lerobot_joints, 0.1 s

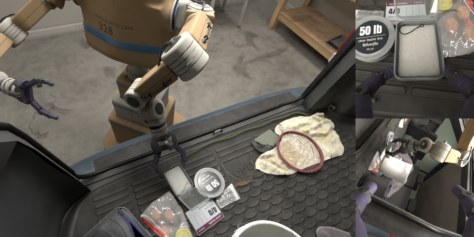R joints 50 38 -45 80 -55 46 11, 431 -94 216, -4 100 0, -41 -1 91, 112, tips 0 -65 146, 0 64 147. L joints 109 12 -144 109 -72 -22 -32, 442 366 68, 39 52 -76, 80 -60 -1, 65, tips 0 47 146, 0 -34 146. Torso joints 444. Camera 726 440 800, -55 -16 -82, -36 93 6
{"right_j1.pos": 50.0, "right_j2.pos": 38.0, "right_j3.pos": -44.6, "right_j4.pos": 79.6, "right_j5.pos": -55.3, "right_j6.pos": 46.0, "right_j7.pos": 11.1, "right_grip.pos": 89, "right_thumb_x.pos": 0.0, "right_thumb_y.pos": -64.7, "right_thumb_z.pos": 146.2, "right_index_x.pos": 0.0, "right_index_y.pos": 63.9, "right_index_z.pos": 146.7, "left_j1.pos": 109.4, "left_j2.pos": 12.2, "left_j3.pos": -143.5, "left_j4.pos": 109.0, "left_j5.pos": -72.3, "left_j6.pos": -21.6, "left_j7.pos": -31.7, "left_grip.pos": 51, "left_thumb_x.pos": 0.0, "left_thumb_y.pos": 47.4, "left_thumb_z.pos": 145.6, "left_index_x.pos": 0.0, "left_index_y.pos": -33.8, "left_index_z.pos": 146.4, "t1.pos": 444.0}

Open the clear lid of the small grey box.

{"right_j1.pos": 50.0, "right_j2.pos": 37.9, "right_j3.pos": -44.7, "right_j4.pos": 79.4, "right_j5.pos": -55.3, "right_j6.pos": 46.1, "right_j7.pos": 10.9, "right_grip.pos": 89, "right_thumb_x.pos": 0.0, "right_thumb_y.pos": -64.9, "right_thumb_z.pos": 145.9, "right_index_x.pos": 0.0, "right_index_y.pos": 63.6, "right_index_z.pos": 146.6, "left_j1.pos": 104.5, "left_j2.pos": 14.2, "left_j3.pos": -142.9, "left_j4.pos": 103.9, "left_j5.pos": -72.3, "left_j6.pos": -24.4, "left_j7.pos": -33.9, "left_grip.pos": 39, "left_thumb_x.pos": 0.0, "left_thumb_y.pos": 7.0, "left_thumb_z.pos": 135.8, "left_index_x.pos": 0.0, "left_index_y.pos": 18.2, "left_index_z.pos": 120.4, "t1.pos": 444.9}
